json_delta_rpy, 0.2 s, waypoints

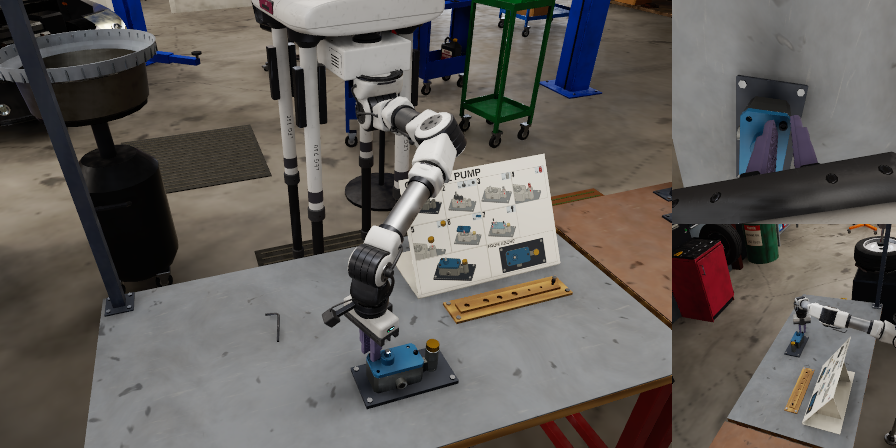R 806 -297 82, -1 2 -100, -96 -27 0, 17. Base. Camera 1452 -618 872, -78 31 -55, 39 92 -3

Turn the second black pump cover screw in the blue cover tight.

{"arm": {"position": {"x": 0.1, "y": -0.2, "z": 0.0}, "rotation": {"roll": -0.1, "pitch": -0.1, "yaw": 0.2}}, "base": {"forward": 0.0, "left": -0.2, "turn_left": 0.0}}
